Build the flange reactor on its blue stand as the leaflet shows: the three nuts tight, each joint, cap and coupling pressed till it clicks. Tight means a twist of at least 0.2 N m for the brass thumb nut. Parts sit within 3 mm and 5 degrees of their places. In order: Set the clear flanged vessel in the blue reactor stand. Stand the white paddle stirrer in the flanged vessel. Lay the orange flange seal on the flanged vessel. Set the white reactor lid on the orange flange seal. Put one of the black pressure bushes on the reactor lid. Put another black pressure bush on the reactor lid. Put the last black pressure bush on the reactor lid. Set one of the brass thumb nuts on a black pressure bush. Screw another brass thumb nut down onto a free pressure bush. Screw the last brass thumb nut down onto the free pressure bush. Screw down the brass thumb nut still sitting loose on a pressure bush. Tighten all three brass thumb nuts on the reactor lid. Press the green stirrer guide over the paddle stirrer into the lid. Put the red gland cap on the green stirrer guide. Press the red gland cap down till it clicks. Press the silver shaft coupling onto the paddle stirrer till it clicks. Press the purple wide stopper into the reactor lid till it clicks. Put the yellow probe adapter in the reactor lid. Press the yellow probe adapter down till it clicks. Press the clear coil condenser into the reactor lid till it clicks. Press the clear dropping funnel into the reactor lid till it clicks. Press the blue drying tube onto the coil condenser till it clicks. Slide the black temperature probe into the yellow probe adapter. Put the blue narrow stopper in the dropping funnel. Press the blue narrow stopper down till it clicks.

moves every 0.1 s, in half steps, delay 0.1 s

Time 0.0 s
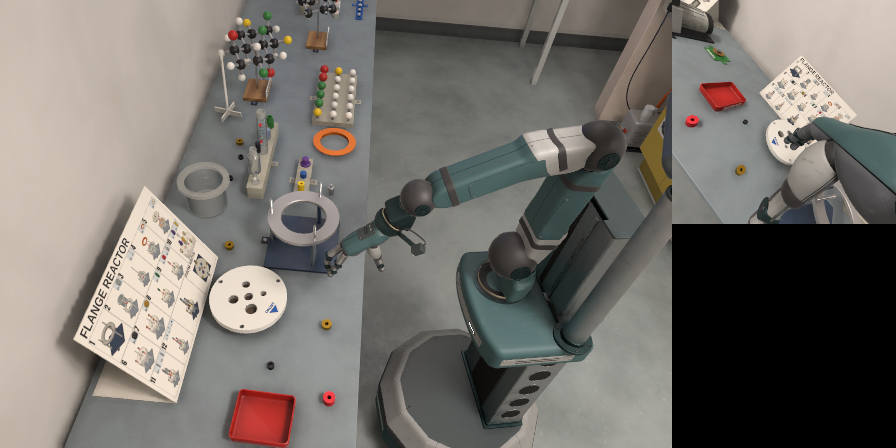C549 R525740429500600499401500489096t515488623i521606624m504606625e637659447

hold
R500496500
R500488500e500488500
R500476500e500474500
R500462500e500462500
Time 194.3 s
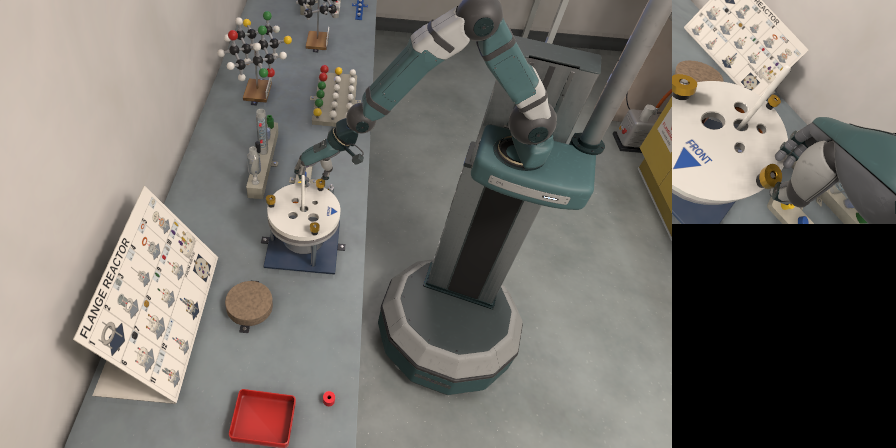C549 R501753511500600500400500495034t505518624i522567625m504567625e586633517

R525500453t513509500
R563502487t508510499
R553498526500506502500t501503500
R513496550500510500500t498500500
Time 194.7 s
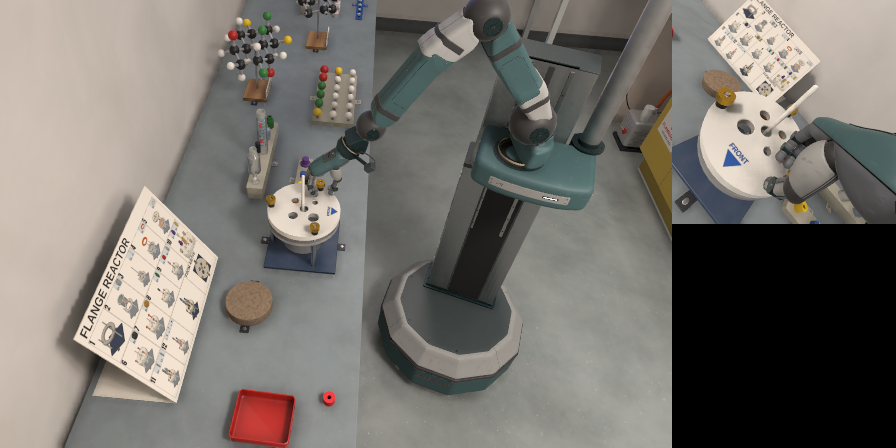C549 R509753506499600500400499492028t518527624i521567625m505573627e590630516

R496502566500514498500
R503498575500516500500t498499500m499490497
R476496551m500493497
R439496517i499491498m500499499
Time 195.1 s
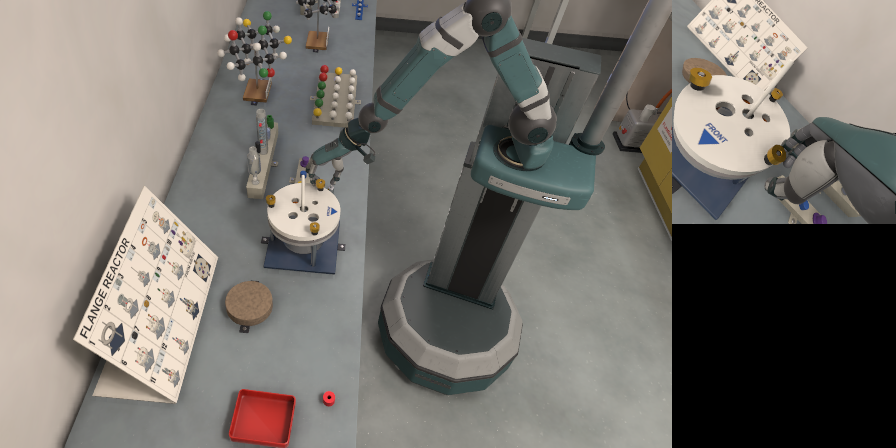C549 R506753517500600500400500501027t515526624i521570626m504567625e589630520

R449502476500496500500i500497499m500501500
R487502452500490500500i499500500m500502501
R505498438500486500500i500501501
R502498434500486500500t510501501
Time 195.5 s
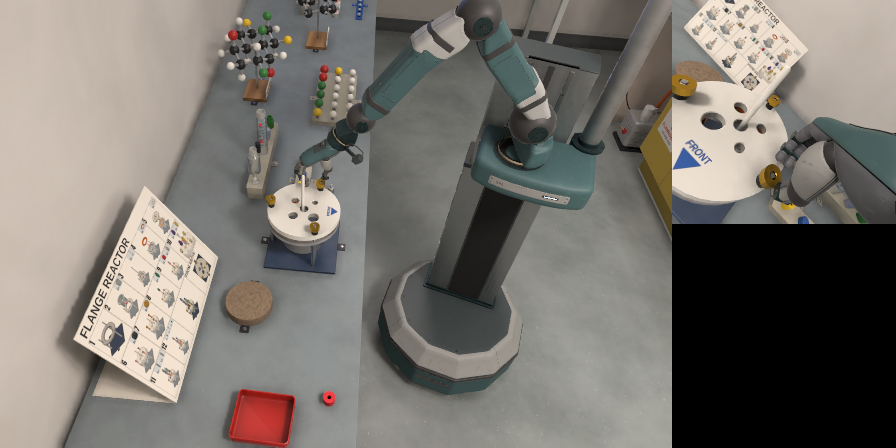C549 R501753511500600500400500495034t504519624i521567625m504568625e585633518

R527500451t515508500
R561500487t510511499
R550498528500506502500t501503499
R513498550500510500500t498500500
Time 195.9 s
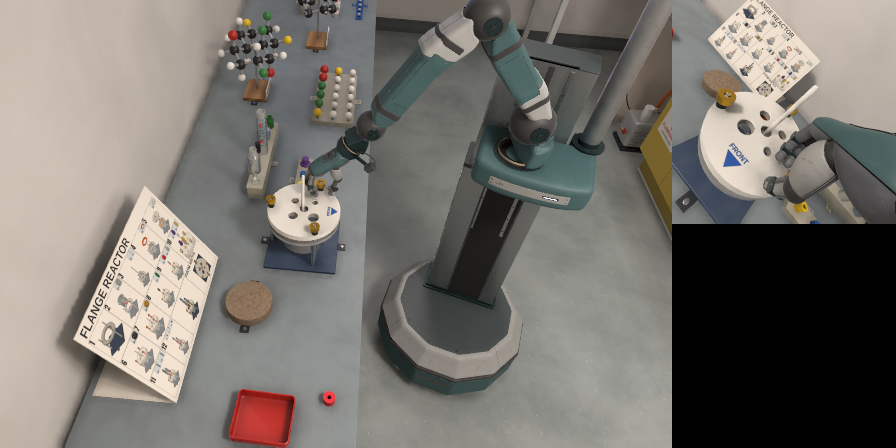C549 R509752506499600500400499492028t519527624i521568626m505573627e590630516

R498504566500514498500
R505502574500516498500m499489498
R476500551t499499500m500491498
R436500521i498490498m500498499
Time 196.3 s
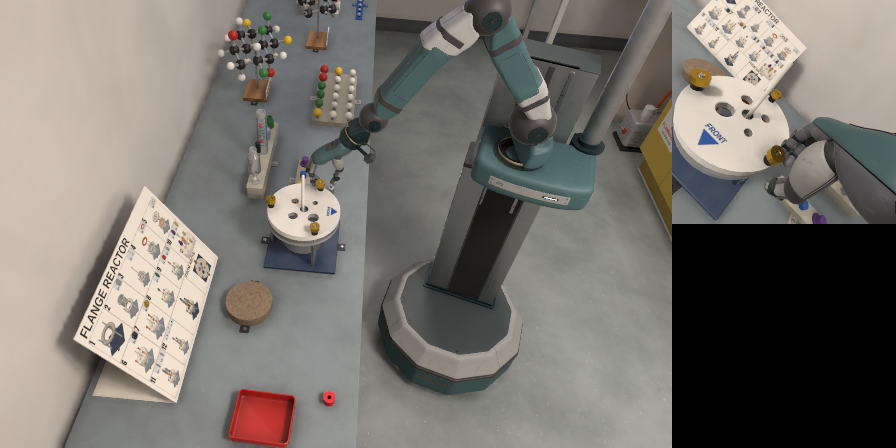C549 R506753517500600500400500501028t516526624i522570626m504567625e589630520

R439502503m500501500
R473502502i500500499
Ri500501500
hold
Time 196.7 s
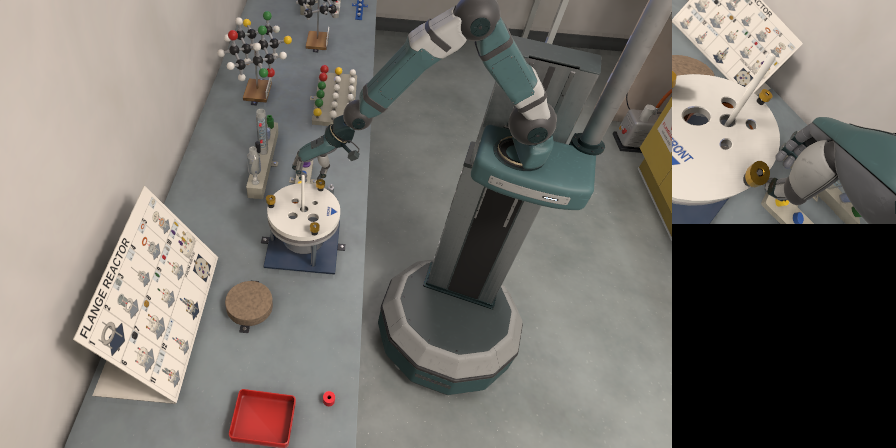C549 R499753518500600500400500501027t516526624i521567625m504567625e585633520

R498500500
R498500500500500500500
R506498487500498500500
R516500460500492500500
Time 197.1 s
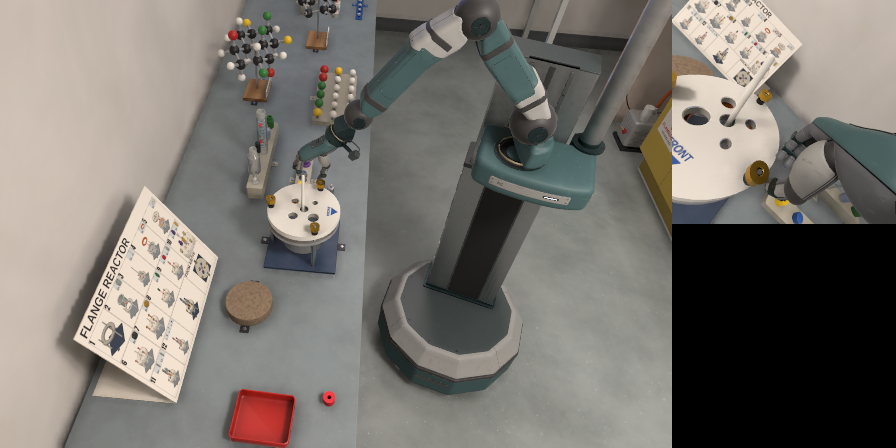C549 R499753517500600500400500501027t516526624i521568625m504567625e585633520

R513502441500488500500
R498502431500486500500
R509500441500490500500t511505501
R547500469500494502500t511512500
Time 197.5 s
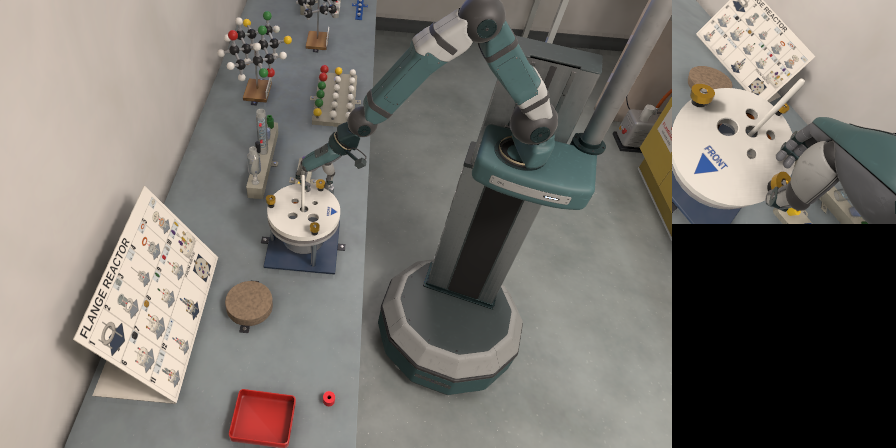C549 R501753505500600500400500492032t513521625i521568625m504567625e586633516

R562500507500500500500t504506499
R530496541500508500500t500502499
R499500559500514500500t498500500
R503504573500516498500t498499500
